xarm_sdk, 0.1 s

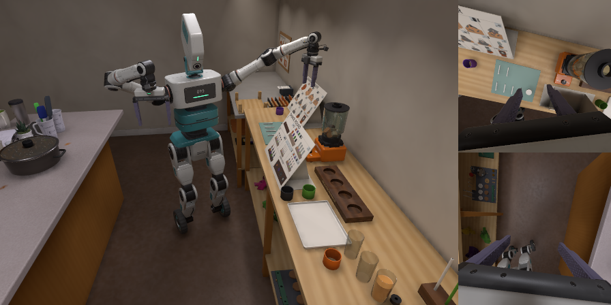R 428 -360 362, 0 0 -100, -42 -91 0, 128. L 429 592 397, 0 0 -100, 100 -5 0, 66. Base. Camera 1700 -625 932, -76 40 -51, 47 88 -2
right.set_servo_cartesian([428.2, -359.8, 362.3, 179.9, -0.2, -24.8])
right.set_gripper_position(850)
left.set_servo_cartesian([429.5, 592.5, 396.8, -179.8, 0.3, 87.3])
left.set_gripper_position(438)
base.move(0.0, 0.0, 0.0)

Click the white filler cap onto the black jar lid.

right.set_servo_cartesian([429.9, -359.8, 361.4, 179.8, -0.1, -24.8])
left.set_servo_cartesian([431.1, 592.3, 396.1, -179.8, 0.3, 87.3])
base.move(-20.9, 0.0, 0.0)
